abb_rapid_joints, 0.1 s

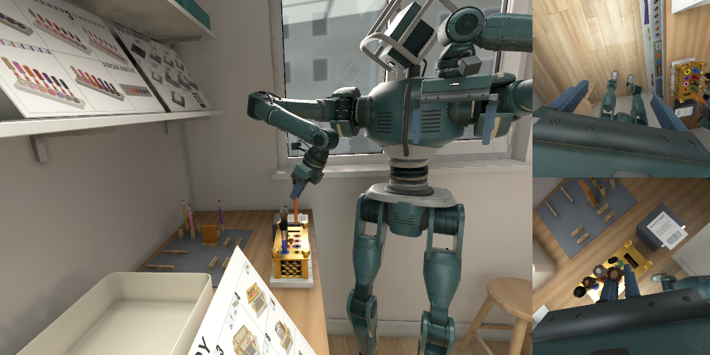R joints 105 49 -120 129 -98 100 -8, 331 -290 239, -4 -51 -86, -100 7 0, 11. L joints 110 34 -85 105 -69 101 -106, 402 112 432, 0 0 -100, 0 -100 0, 110. Torso joints 485. Base. Camera 1092 108 517, -81 -54 -24, -54 84 -6
T_ROB_R: MoveAbsJ [104.8,49.5,-120.2,129.0,-98.4,99.8,-7.6], vmax, fine, tool0;
T_ROB_R: g_MoveTo 11.1;
T_ROB_L: MoveAbsJ [110.3,34.3,-85.0,104.9,-69.2,101.2,-106.5], vmax, fine, tool0;
T_ROB_L: g_MoveTo 110.0;
Set_torso [485.4];
Set_base [0.0,0.0,0.0];

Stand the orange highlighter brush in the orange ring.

T_ROB_R: MoveAbsJ [100.3,49.1,-120.7,127.8,-102.7,98.0,-6.7], vmax, fine, tool0;
T_ROB_R: g_MoveTo 0.1;
Set_base [0.1,-0.2,0.0];
